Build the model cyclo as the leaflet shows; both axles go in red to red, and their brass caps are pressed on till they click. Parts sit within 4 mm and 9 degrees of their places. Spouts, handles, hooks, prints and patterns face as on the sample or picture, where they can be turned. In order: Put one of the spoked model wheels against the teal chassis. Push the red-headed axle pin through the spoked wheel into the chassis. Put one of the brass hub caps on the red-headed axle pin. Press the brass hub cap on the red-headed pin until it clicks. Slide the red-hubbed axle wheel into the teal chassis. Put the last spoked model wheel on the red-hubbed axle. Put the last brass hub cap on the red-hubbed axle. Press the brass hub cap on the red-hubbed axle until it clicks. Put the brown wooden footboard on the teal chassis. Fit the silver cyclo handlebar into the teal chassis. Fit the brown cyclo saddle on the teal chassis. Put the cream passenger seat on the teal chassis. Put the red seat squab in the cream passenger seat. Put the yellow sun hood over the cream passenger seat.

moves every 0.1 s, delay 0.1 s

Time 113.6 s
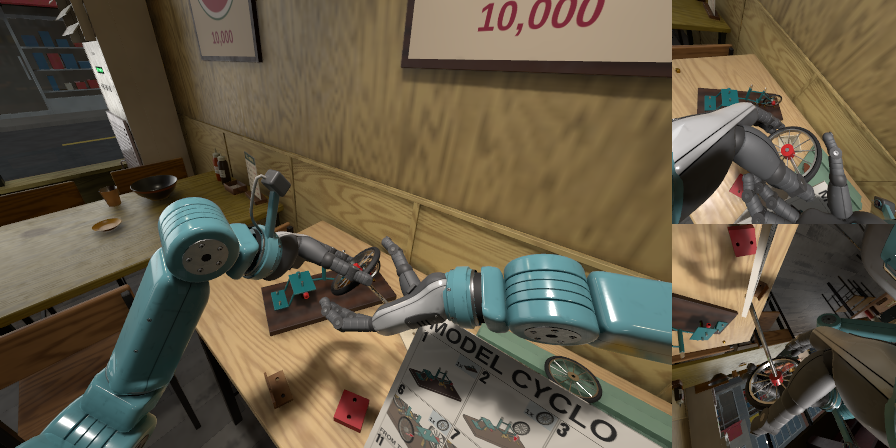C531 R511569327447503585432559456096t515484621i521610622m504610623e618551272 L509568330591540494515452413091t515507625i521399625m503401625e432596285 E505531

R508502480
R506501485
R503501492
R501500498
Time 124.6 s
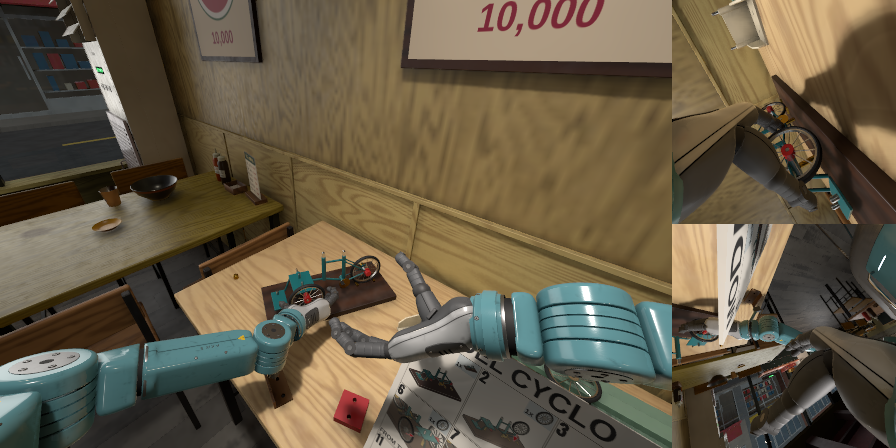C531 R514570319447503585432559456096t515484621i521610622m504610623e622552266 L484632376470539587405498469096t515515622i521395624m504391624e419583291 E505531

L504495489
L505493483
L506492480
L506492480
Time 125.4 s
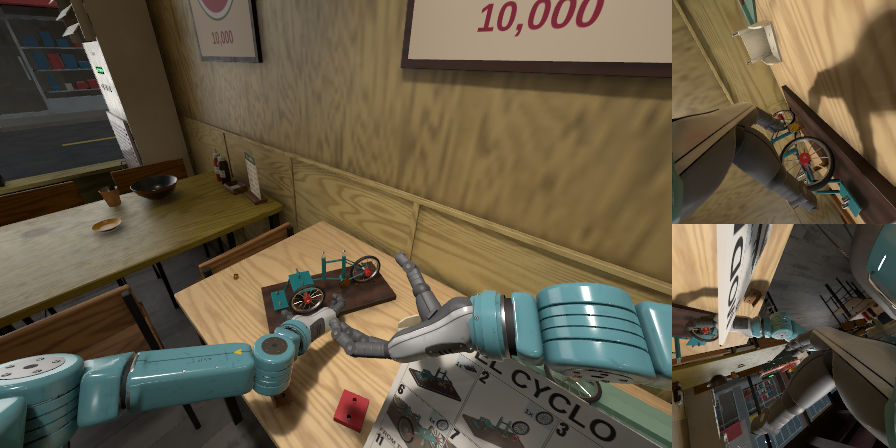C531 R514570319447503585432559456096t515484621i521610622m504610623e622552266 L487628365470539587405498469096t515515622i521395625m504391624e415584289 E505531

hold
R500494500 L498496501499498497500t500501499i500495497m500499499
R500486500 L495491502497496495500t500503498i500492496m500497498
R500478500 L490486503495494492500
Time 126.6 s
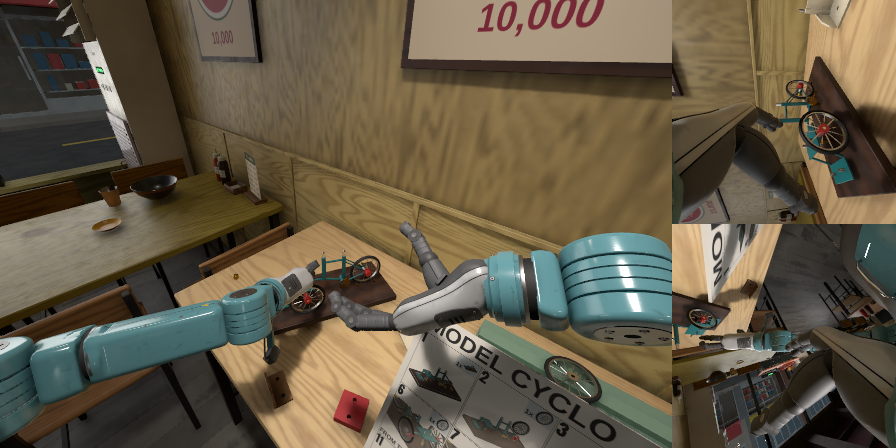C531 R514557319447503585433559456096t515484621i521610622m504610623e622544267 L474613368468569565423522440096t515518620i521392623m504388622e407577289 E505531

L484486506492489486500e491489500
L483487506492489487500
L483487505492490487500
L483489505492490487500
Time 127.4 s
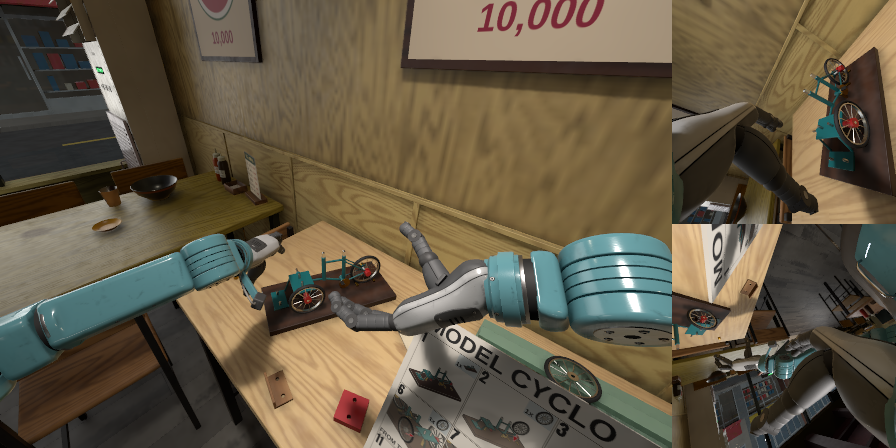C531 R514557319447503585432559456096t515484621i521610622m504610623e622544267 L461603372485591538458529414096t515518620i521391623m504388622e400570288 E505531

L483493506492490487500
L483495505493490487500
L485496504494491488500
L489498503495493491500
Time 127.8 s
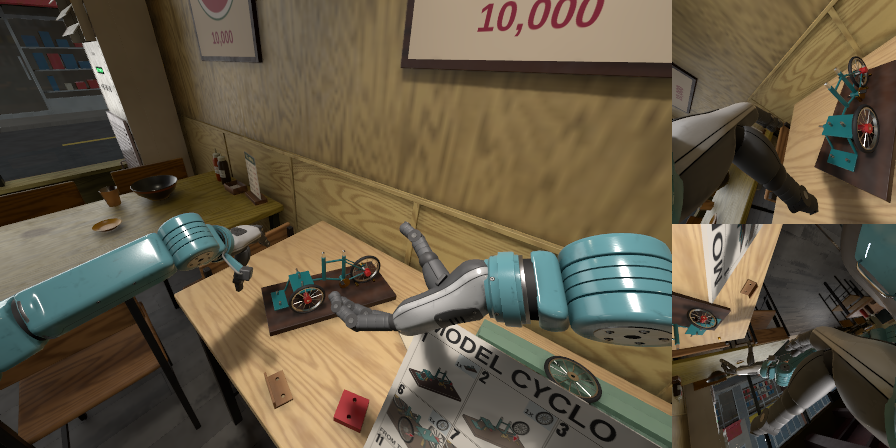C531 R514557319447503585432559456096t515484621i521610622m504610623e622544267 L454601374498596526476525406096t515518620i521391623m504388622e398568287 E505531

L493499502496495495500
L496499501498497498500
hold
hold
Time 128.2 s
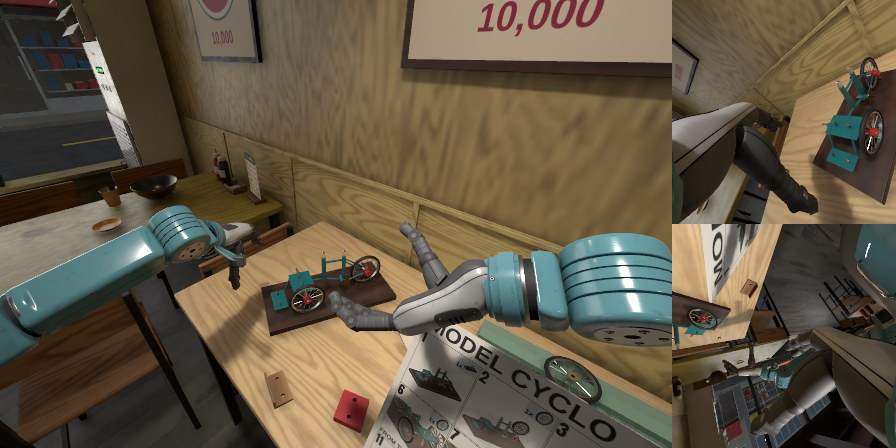C531 R514557319447503585432559456096t515484621i521610622m504610623e622544267 L452600374504598522484522404096t515518620i521391623m504388622e397568286 E505531

hold
B500501498
B500502493
B500504486
B500506479
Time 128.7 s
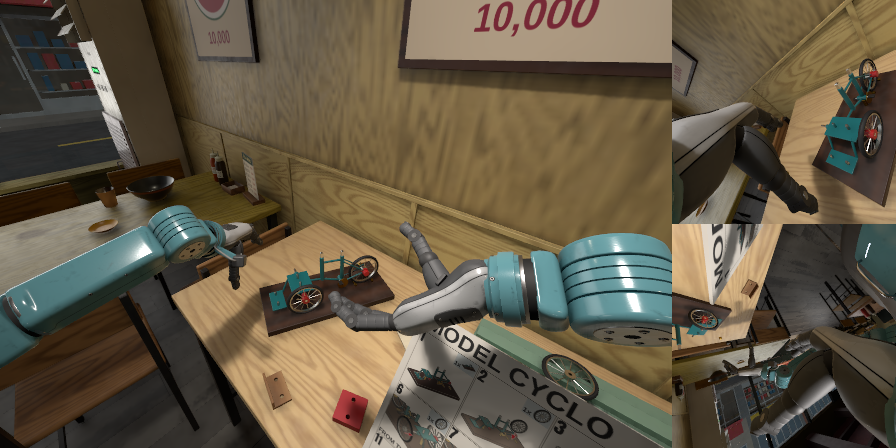C531 R514557319447503585432559456096t515484621i521610622m504610623e622544267 L452600374503598522484522404096t515518620i521391623m504388622e397568286 E505531

B501507471
B501509464
B501511457
B501513451
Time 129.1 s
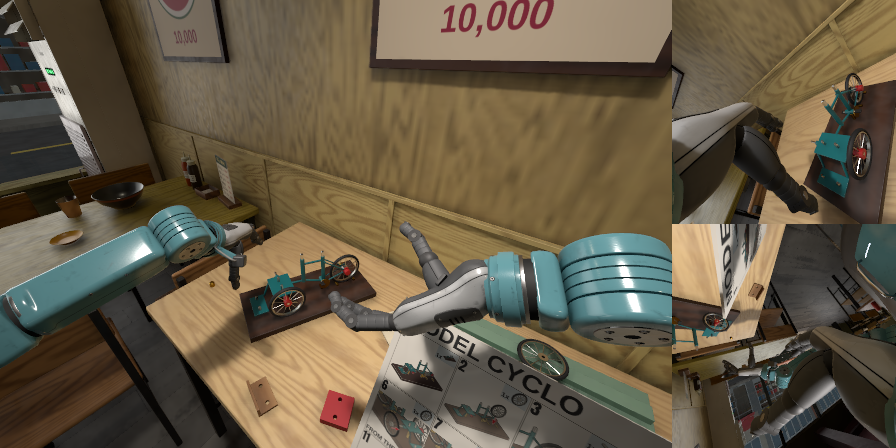C531 R514557319447503585432559456096t515484621i521610622m504610623e622544269 L452600374503598522484522404096t515518620i521391623m504388622e396568284 E505531

B501515445
B501516440
B501517435
B501518431
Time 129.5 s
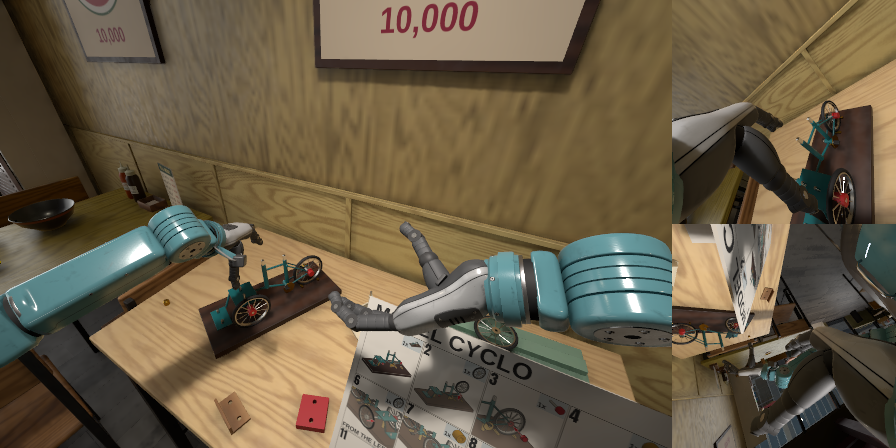C531 R515557319447503585432559456096t515484621i521610622m504610623e622544270 L452600374503598522484522404096t515518620i521391623m504388622e396568284 E505531

B502519427
B502520424
B502520422
B502521420
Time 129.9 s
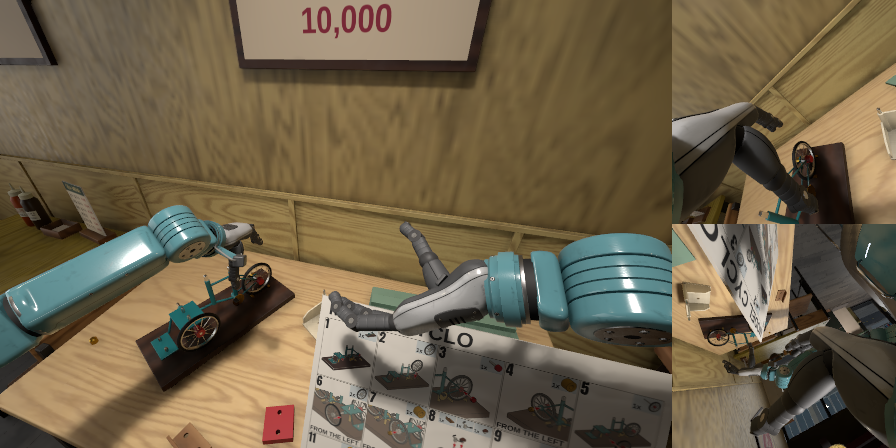C531 R515557319447503585432559456096t515484621i521610622m504610623e622544270 L452600374503598522484522404096t515518620i521391623m504388622e396568283 E505531

L500500500 B502521418
B502522417
B503522418
B503521419
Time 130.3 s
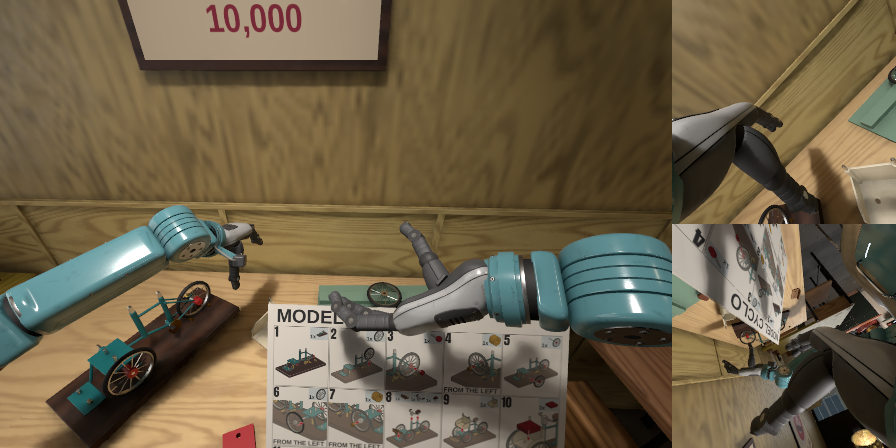C531 R514557319447503585432559456096t515484621i521610622m504610623e622544270 L452600374503598522484522404096t515518620i521391623m504388622e396568283 E505531

B502520421
B502520423
B502520425
B501519429
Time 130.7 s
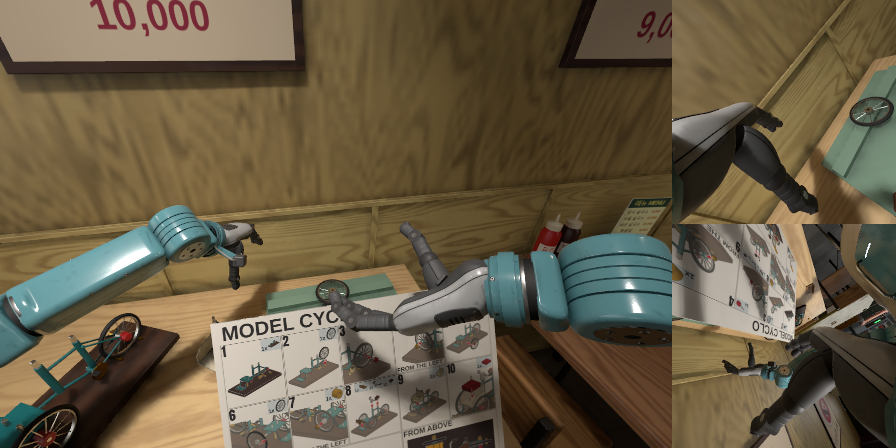C531 R514557319447503585432559456096t515484621i521610622m504610623e621545270 L452600374503598522484522404096t515518620i521391623m504388622e396568283 E505531

B501517433
B501516438
B501515443
B501513449
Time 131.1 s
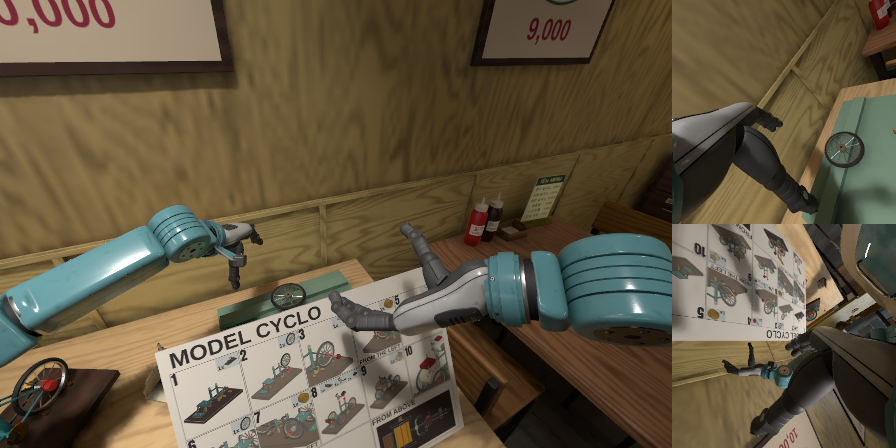C531 R514557319447503585432559456096t515484621i521610622m504610623e622544269 L452600374503598522484522404096t515518620i521391623m504388622e396568284 E505531

B501512455
B501510461
B501508468
B500507475
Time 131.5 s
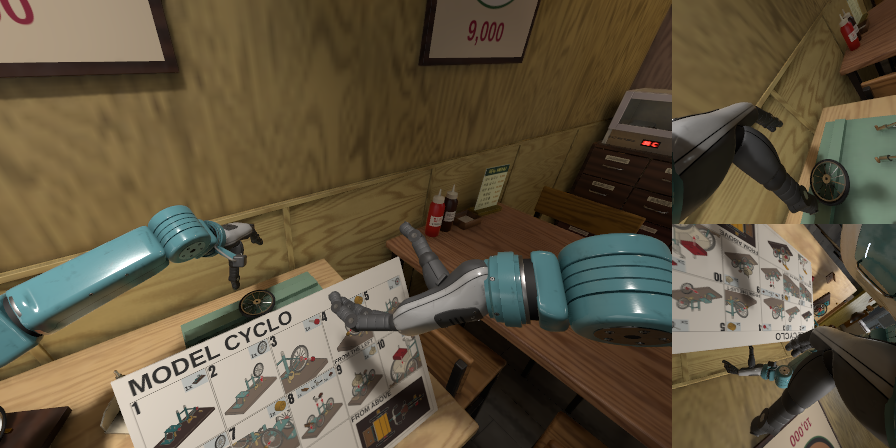C531 R514557319447503585432559456096t515484621i521610622m504610623e622544268 L452600374503598522484522404096t515518620i521391623m504388622e397568285 E505531

B500505482
B500503489
hold
hold
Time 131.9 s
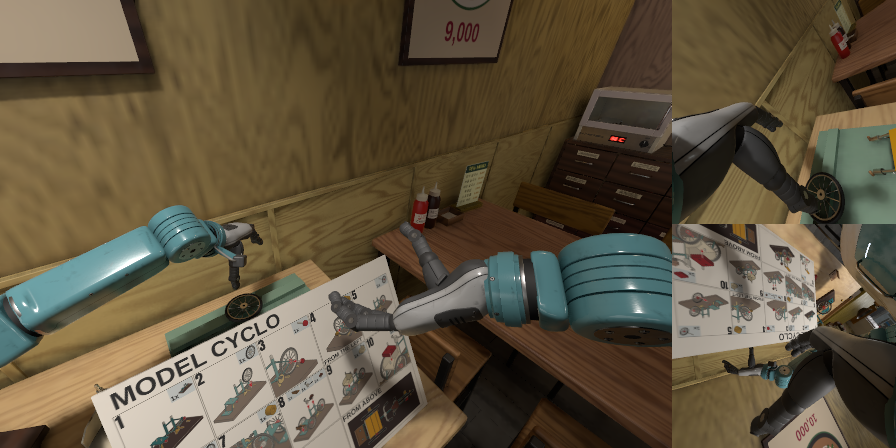C531 R514557319447503585432559456096t515484621i521610622m504610623e622544267 L452600374503598522484522404096t515518620i521391623m504388622e397568286 E505531

hold
hold
hold
L497508501499498498500
L494517502497496495500
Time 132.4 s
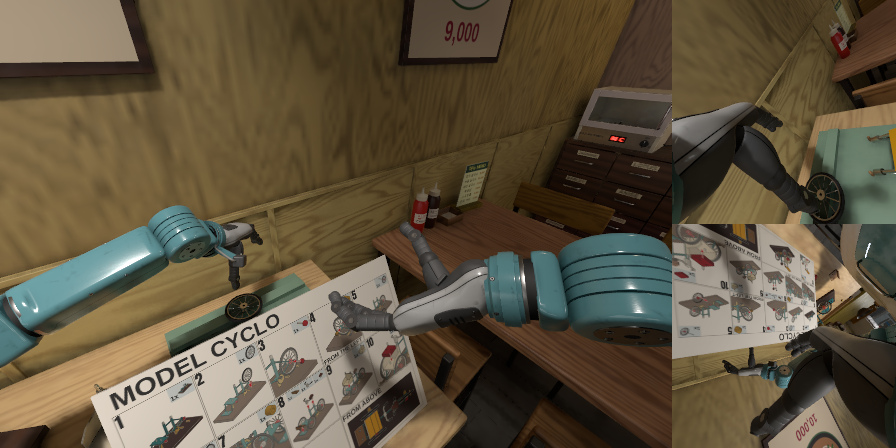C531 R514557319447503585432559456096t515484621i521610622m504610623e622544267 L452600374503598522484522404096t515518620i521391623m504388622e397568286 E505531

L491528504495494491500
L488537505494492489500
L486543505493491487500
L486545505492490487500
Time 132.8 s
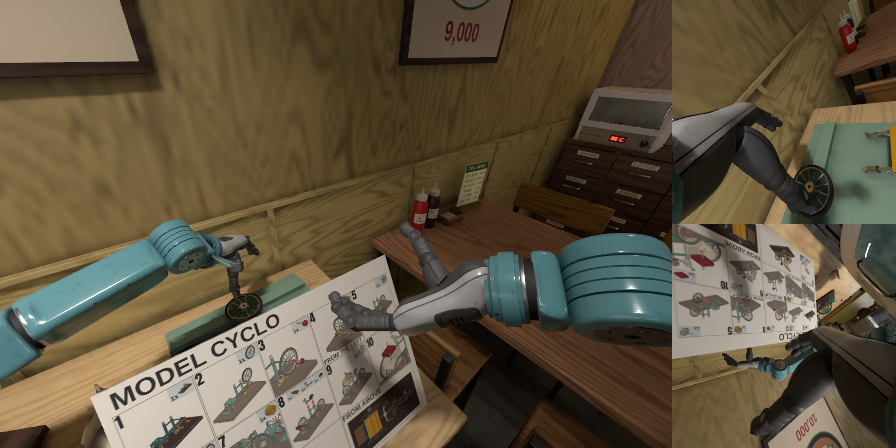C531 R514557319447503585432559456096t515484621i521610622m504610623e622544267 L448611375513598516494517402096t515518620i521391623m504388622e397572285 E505531

L486544505492490487500i500497498
L487540504493491488500
L490530503495493491500
L493520502497495495500
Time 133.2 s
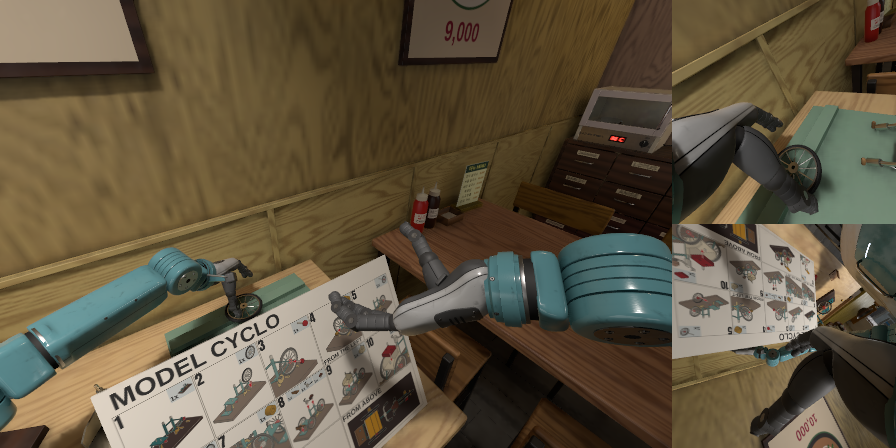C531 R514557319447503585432559456096t515484621i521610622m504610623e622544267 L443630377530595508510505401096t515518620i521391623m504388622e400579283 E505531

L497510501
hold
hold
hold
